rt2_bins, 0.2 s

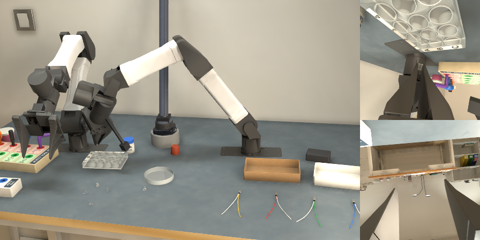R 356 -296 121, 86 3 -51, -7 100 -6, 75. L 151 -194 68, -45 -51 -73, 76 -65 -1, 7. Camera 1436 312 669, -91 -16 -37, -15 99 -5

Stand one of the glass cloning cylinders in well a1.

0 128 128 128 128 128 128 0 128 125 129 125 128 129 233
